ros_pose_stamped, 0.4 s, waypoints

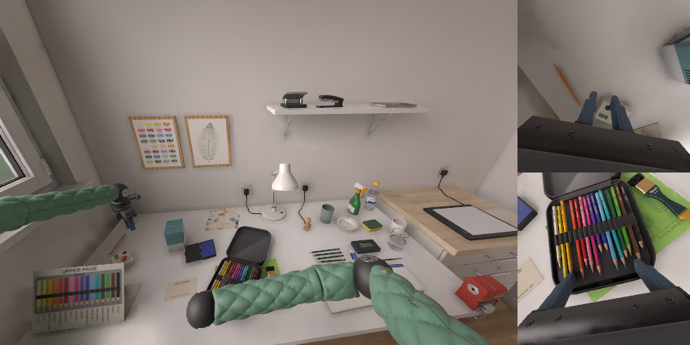R 538 198 51, 55 -8 -83, -16 -99 0, 105. L 782 777 127, -1 -1 -100, -35 -94 1, 26. Base. Camera 151 21 791, 89 12 -43, 14 -99 0
right_pose: {position: {x: 0.5384, y: 0.1979, z: 0.0512}, orientation: {x: 0.954, y: -0.077, z: 0.290, w: 0.021}}
right_gripper: {position: 0.1046}
left_pose: {position: {x: 0.7820, y: 0.7766, z: 0.1266}, orientation: {x: 0.984, y: -0.180, z: -0.005, w: 0.004}}
left_gripper: {position: 0.0256}
base: {forward: 0.0000, left: 0.0000, turn_left: 0.000}

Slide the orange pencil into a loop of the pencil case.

right_pose: {position: {x: 0.5418, y: 0.1953, z: 0.0407}, orientation: {x: 0.954, y: -0.080, z: 0.288, w: 0.023}}
right_gripper: {position: 0.1039}
left_pose: {position: {x: 0.7670, y: 0.8669, z: 0.0836}, orientation: {x: 0.997, y: 0.081, z: 0.001, w: 0.003}}
